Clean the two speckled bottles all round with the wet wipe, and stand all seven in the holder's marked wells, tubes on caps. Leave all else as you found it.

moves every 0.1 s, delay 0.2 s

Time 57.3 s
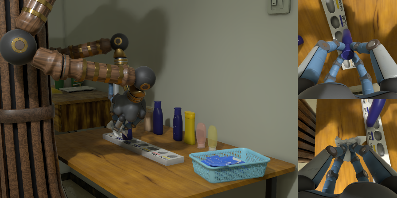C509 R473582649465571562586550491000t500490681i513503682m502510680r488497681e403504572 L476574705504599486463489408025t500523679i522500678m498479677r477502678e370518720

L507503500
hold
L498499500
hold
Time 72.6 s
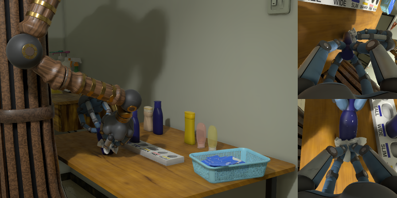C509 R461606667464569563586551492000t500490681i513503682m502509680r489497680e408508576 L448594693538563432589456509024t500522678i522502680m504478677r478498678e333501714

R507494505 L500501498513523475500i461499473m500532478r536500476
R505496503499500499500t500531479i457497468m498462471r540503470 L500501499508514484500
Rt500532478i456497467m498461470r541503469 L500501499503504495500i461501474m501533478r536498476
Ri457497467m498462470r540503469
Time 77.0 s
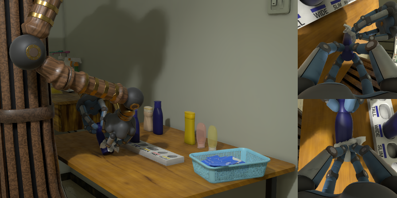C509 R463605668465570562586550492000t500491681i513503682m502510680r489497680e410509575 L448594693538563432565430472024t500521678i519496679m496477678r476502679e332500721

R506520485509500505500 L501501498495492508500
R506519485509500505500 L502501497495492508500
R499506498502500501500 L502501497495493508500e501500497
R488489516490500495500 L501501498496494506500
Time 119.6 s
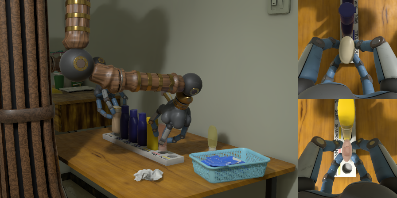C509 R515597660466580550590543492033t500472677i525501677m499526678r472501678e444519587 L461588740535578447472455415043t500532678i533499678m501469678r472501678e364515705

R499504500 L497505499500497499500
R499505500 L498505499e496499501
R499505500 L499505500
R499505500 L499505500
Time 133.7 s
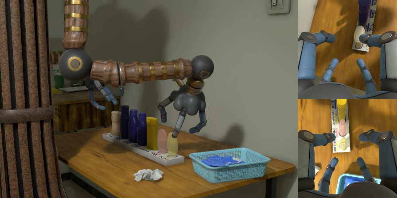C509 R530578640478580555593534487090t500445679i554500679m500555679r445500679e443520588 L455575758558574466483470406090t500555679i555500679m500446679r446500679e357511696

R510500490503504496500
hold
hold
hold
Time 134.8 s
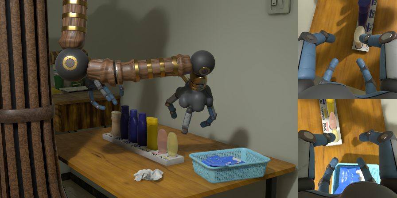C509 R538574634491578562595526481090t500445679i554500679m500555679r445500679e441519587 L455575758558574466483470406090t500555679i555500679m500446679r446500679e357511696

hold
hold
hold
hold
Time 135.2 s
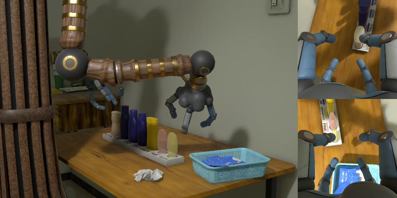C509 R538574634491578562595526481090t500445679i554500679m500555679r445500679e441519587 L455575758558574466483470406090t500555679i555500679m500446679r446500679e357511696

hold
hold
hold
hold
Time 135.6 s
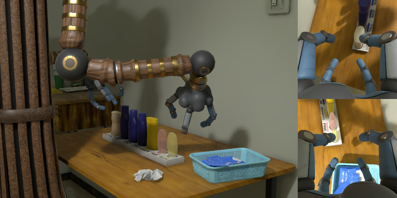C509 R538574634491578562595526481090t500445679i554500679m500555679r445500679e441519587 L455575758558574466483470406090t500555679i555500679m500446679r446500679e357511696

done
